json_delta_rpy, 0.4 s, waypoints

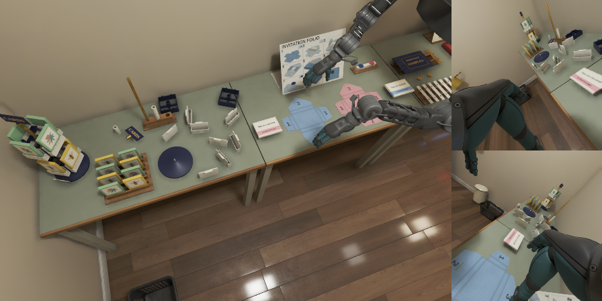R 496 -100 258, 0 0 -100, 100 0 0, 96, tips 15 -12 123, 21 106 124, 4 106 125, -13 107 122. L 624 219 278, 0 0 -100, -100 0 0, 96, tips 15 12 123, 21 -106 124, 4 -106 125, -13 -107 122. Base. Camera 1235 657 1311, -14 -45 -88, -95 32 -1

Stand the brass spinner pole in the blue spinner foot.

{"right": {"position": {"x": 1.0, "y": -0.1, "z": 0.6}}, "left": {"position": {"x": 1.1, "y": 0.0, "z": 0.5}}, "base": {"forward": 71.2, "left": -1.2, "turn_left": 0.0}}
